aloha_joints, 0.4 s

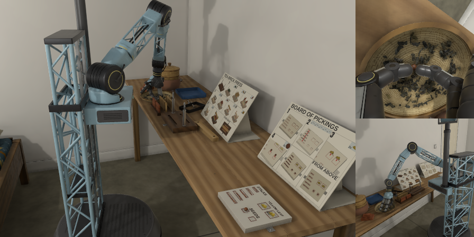R joints -49 54 27 95 -22 31 -43, 301 697 793, -12 15 -98, -57 80 19, 5, tips 0 -16 158, 30 115 165, 0 12 160, -30 118 163. Torso joints 491. Base. Camera 249 -1472 1520, 9 92 -38, 100 -10 1
[-0.849, 0.936, 0.464, 1.659, -0.380, 0.543, -0.752, 0.03, 0.000, -0.016, 0.158, 0.030, 0.115, 0.165, 0.000, 0.012, 0.160, -0.030, 0.118, 0.163, 0.491, 0.000, 0.000, 0.000]

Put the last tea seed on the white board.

[-0.848, 0.933, 0.465, 1.659, -0.379, 0.546, -0.753, 0.00, 0.000, -0.014, 0.156, 0.030, 0.114, 0.165, 0.000, 0.008, 0.159, -0.030, 0.111, 0.167, 0.491, 0.000, 0.000, 0.000]
